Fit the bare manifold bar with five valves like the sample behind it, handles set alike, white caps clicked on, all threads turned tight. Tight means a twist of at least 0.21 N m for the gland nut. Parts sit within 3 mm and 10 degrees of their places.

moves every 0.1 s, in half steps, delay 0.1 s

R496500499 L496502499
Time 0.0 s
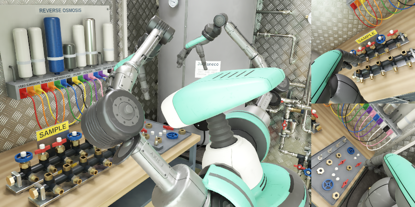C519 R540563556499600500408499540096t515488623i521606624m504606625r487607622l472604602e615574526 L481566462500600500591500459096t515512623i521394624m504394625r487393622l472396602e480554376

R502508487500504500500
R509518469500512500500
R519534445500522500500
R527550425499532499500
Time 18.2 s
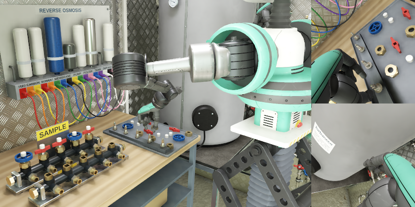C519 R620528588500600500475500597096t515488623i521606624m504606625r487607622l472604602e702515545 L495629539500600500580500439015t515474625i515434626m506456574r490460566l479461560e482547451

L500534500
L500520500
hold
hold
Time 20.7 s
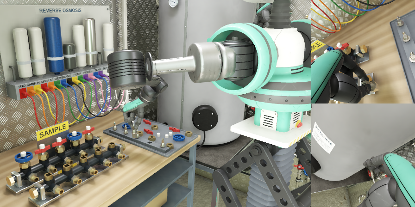C519 R620528588500600500475500597096t515488623i521606624m504606625r487607622l472604602e702515545 L477616517500600500596500472000t515462624i517445626m506456565r490459558l478459553e483541430

L412470393500446500500m500499498r500499499
L410482392497446500500
L410488392497446500500
L410488395499446501500t503486495r499498499
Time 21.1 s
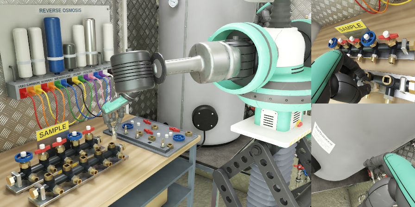C519 R620528588500600500475500597096t515488623i521606624m504606625r487607622l472604602e702515545 L460610496500600501600500509000t515462624i517445626m506455563r490458556l478459551e488539415

L409486393500446500500
L410486395500446500500
L410490392497446500500
L410492395499448501500
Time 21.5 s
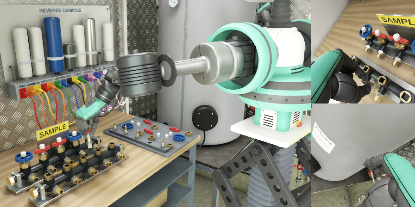C519 R620528588500600500475500597096t515488623i521606624m504606625r487607622l472604602e702515545 L441608474501600501589499546000t515462624i517445626m506455563r490457556l478459551e492538407

L413494398499450501500
L420498405499452501500
L440508427499462501500
L464522457499478501500t504486496
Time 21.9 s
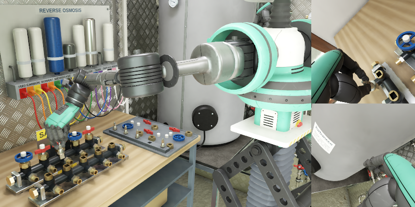C519 R620528588500600500475500597096t515488623i521606624m504606625r487607622l472604602e702515545 L424607453501600500567499574000t515462624i517445626m506455563r490457556l478459551e493538406

L485524484500492500500
L496514496
hold
L501498501499500501500
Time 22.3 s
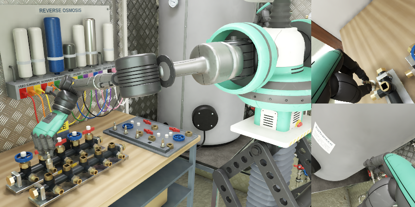C519 R620528588500600500475500597096t515488623i521606624m504606625r487607622l472604602e702515545 L419611447501600500559499581000t517462625i517445626m506455563r490457556l478459551e491539408

hold
hold
L493510504496496499500
L489518508490492496500
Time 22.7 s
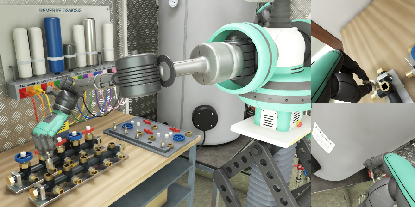C519 R620528588500600500475500597096t515488623i521606624m504606625r487607622l472604602e702515545 L419611447500600500559500581000t517462625i517445626m506455563r490457556l478459551e491539408

L487524513487490493500
L489524511489490494500
L493520507493492496500
L499514501
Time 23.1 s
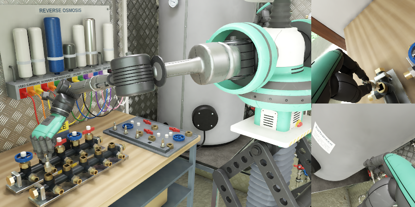C519 R620528588500600500475500597096t515488623i521606624m504606625r487607622l472604602e702515545 L416615449504600493554504584000t517462625i517445626m506455563r490457556l478459551e487541417

L501508499
L503506497
L501506499
L500506497
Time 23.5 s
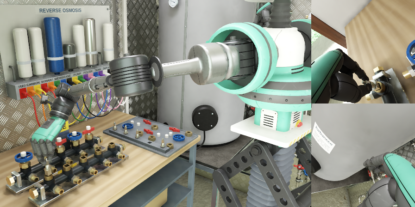C519 R620528588500600500475500597096t515488623i521606624m504606625r487607622l472604602e702515545 L416618449505600492552504585000t517462625i517445626m506455563r490457556l478459551e486542419

L500508500
L500510500
hold
hold
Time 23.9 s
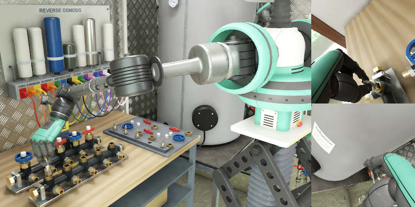C519 R620528588500600500475500597096t515488623i521606624m504606625r487607622l472604602e702515545 L416618449505600492552504585000t517462625i517445626m506455563r490457556l478459551e486542419

hold
L501512499
L501518499
L501520496
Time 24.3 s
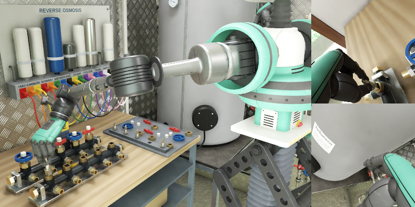C519 R620528588500600500475500597096t515488623i521606624m504606625r487607622l472604602e702515545 L416619449505600492552504585000t517462625i517445626m506455563r490457556l478459551e486542419

L501522496
L501526496t500486495
L503532494499500499500
L504534493
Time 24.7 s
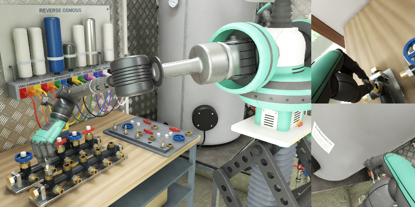C519 R620528588500600500475500597096t515488623i521606624m504606625r487607622l472604602e702515545 L416619450504600492552504585000t518462624i517445626m506455563r490457556l478459551e486543420

L506538492t498488496i501512496
Lt497493498i500507498m500500501r500501501
Lm500501503r500501503l501501502
hold
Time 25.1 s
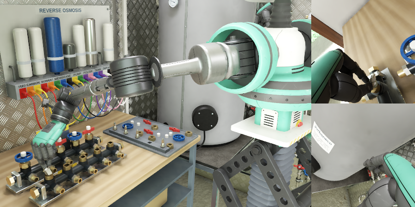C519 R620528588500600500475500597096t515488623i521606624m504606625r487607622l472604602e702515545 L416623450505600491552505585000t517459624i517448625m506455563r490458556l478459551e486544421

Lt499494498i500505498m500501503r500501502l501501502
hold
Lt499499499i500501499m500500502r500500502l501500502
Lt499507500i499491500m500499504r500500503l500500503
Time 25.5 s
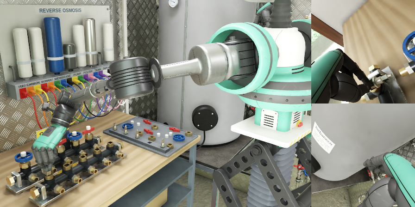C519 R620528588500600500475500597096t515488623i521606624m504606625r487607622l472604602e702515545 L416624449505600492552505585000t517460624i517448625m506456567r490459559l479460554e486544421

Lt498513501i498486501m500500504r500500504l500500503
Lt498515501i498485501m500499504r500500503l500500503
Lt500513501m500500502r500500502
Lt501508500i500497500m500500502r500500502
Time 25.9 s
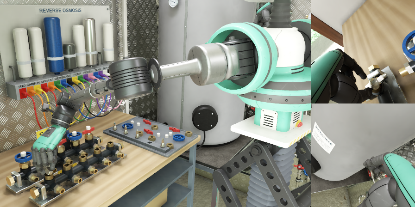C519 R620528588500600500475500597096t515488623i521606624m504606625r487607622l472604602e702515545 L416624449505600492552504585013t514472624i515434625m506455572r490459563l478460558e486544421

Lt500502500l500501501
Lt500498500r500501501
Lm500501501r500501501
Lt500498500l501500501
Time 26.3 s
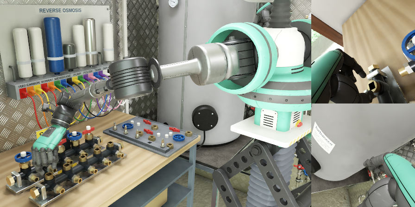C519 R620528588500600500475500597096t515488623i521606624m504606625r487607622l472604602e702515545 L416624449505600492552505585016t515475624i515433625m507456573r490459565l478461559e486544421

L500494500
L500488500
L500484500
L500486500
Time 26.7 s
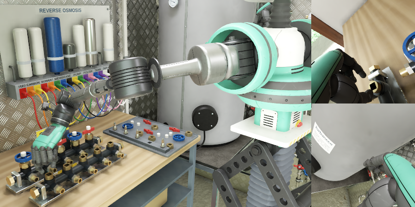C519 R620528588500600500475500597096t515488623i521606624m504606625r487607622l472604602e702515545 L416623449505600492552505585015t515474624i515433625m507457574r490460566l479461560e486544421

L500486500
L501486499
L501486499
L500486500
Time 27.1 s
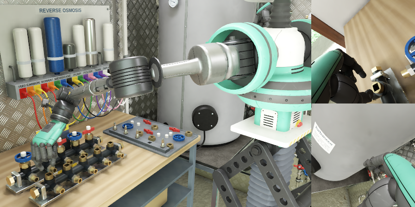C519 R620528588500600500475500597096t515488623i521606624m504606625r487607622l472604602e702515545 L416620449505600492552505585015t515474624i515433625m507457574r490460566l479461560e486543420

L500486500
L500486500
L500490500
hold
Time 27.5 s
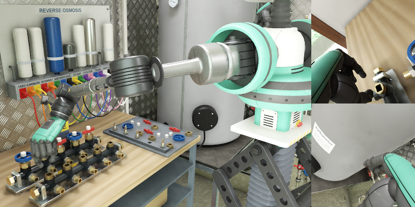C519 R620528588500600500475500597096t515488623i521606624m504606625r487607622l472604602e702515545 L416617449505600492552505585015t515474624i515433625m507457574r490460566l479461560e487542419

hold
hold
L499504504503500500500
L500506508506500503500
L501508510506500503500
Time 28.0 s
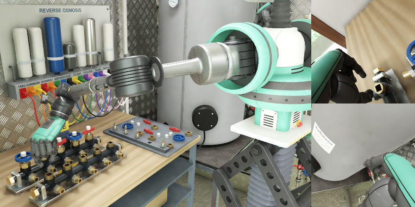C519 R620528588500600500475500597096t515488623i521606624m504606625r487607622l472604602e702515545 L416618449505600493552504585015t515474624i515433625m507457574r490460566l479461560e487542419

L501508510506500503500
L499508510506500503500
L499508510507500504500
L501508510507500504500
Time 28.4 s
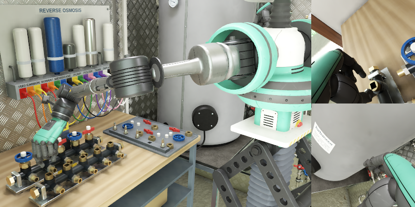C519 R620528588500600500475500597096t515488623i521606624m504606625r487607622l472604602e702515545 L416619452502600497552501585015t515474624i515433625m507457574r490460566l479461560e487543418

L501508510506500503500
hold
L500502503501500501500
hold
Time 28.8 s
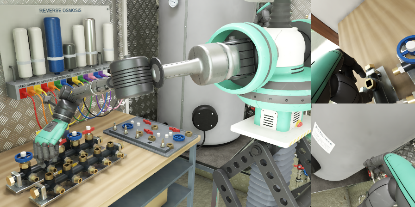C519 R620528588500600500475500597096t515488623i521606624m504606625r487607622l472604602e702515545 L416621453501600500552500585015t515474624i515433625m507457574r490460566l479461560e487543418

hold
Lt500498500i500502500
Lt500496500i500504500
Lt500496500i500504500
Lt500496500i500505500
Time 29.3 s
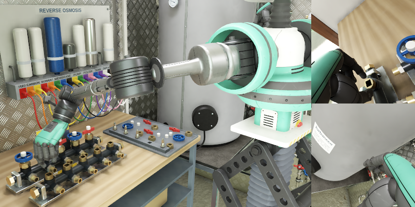C519 R620528588500600500475500597096t515488623i521606624m504606625r487607622l472604602e702515545 L416621453500600500552500585011t515472624i515435625m507457574r490460566l479461560e487543418

Lt500496500i500505500
Lt500496500i501505500
Lt500496500i501505500
Lt500496500i501505500
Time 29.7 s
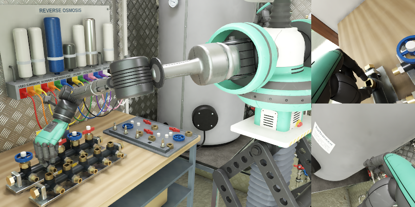C519 R620528588500600500475500597096t515488623i521606624m504606625r487607622l472604602e702515545 L416621453500600500552500585003t515467624i516441625m507457574r490460566l479461560e487543418

Lt500496500i500505500
Lt499496500i500505500
Lt499496500i500505500
Lt500496500
